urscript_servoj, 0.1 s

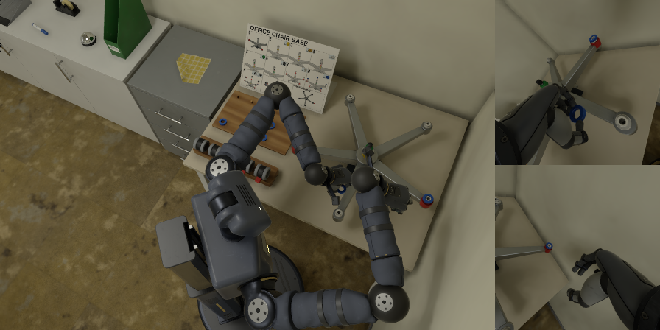R joints 116 20 -89 98 -102 101 -85, 531 -39 1099, 0 0 -100, 94 -34 0, 35, tips 15 22 124, 24 72 126, 7 72 126, -10 40 66, -21 39 60. L joints 101 42 -102 132 56 -87 100, 455 122 917, -1 1 -100, -99 -13 0, 17, tips 17 -25 106, 17 -68 107, 6 -45 62, -10 -43 56, -22 -42 51. Torso joints 615. Base. Camera 91 -404 2300, 4 47 -88, 95 -29 -11
servoj([2.0185, 0.3423, -1.5511, 1.7125, -1.7762, 1.7600, -1.4908]) # right
rq_move(162) # right
set_thumb([0.015, 0.022, 0.124]) # right
set_index([0.024, 0.072, 0.126]) # right
set_middle([0.007, 0.072, 0.126]) # right
set_ring([-0.010, 0.040, 0.066]) # right
set_little([-0.021, 0.039, 0.060]) # right
servoj([1.7576, 0.7250, -1.7815, 2.3023, 0.9810, -1.5177, 1.7517]) # left
rq_move(209) # left
set_thumb([0.017, -0.025, 0.106]) # left
set_index([0.017, -0.068, 0.107]) # left
set_middle([0.006, -0.045, 0.062]) # left
set_ring([-0.010, -0.043, 0.056]) # left
set_little([-0.022, -0.042, 0.051]) # left
set_torso([0.615])
set_base([0.000, 0.000, 0.0000])

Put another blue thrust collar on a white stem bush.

servoj([2.0190, 0.3408, -1.5506, 1.7114, -1.7755, 1.7605, -1.4910]) # right
set_thumb([0.015, 0.021, 0.124]) # right
set_ring([-0.010, 0.040, 0.065]) # right
servoj([1.7300, 0.6170, -1.7713, 2.3038, 0.9527, -1.4952, 1.7578]) # left
rq_move(250) # left
set_thumb([0.018, -0.033, 0.103]) # left
set_index([0.019, -0.057, 0.103]) # left
set_ring([-0.010, -0.044, 0.055]) # left
set_base([0.000, 0.000, 0.0001])
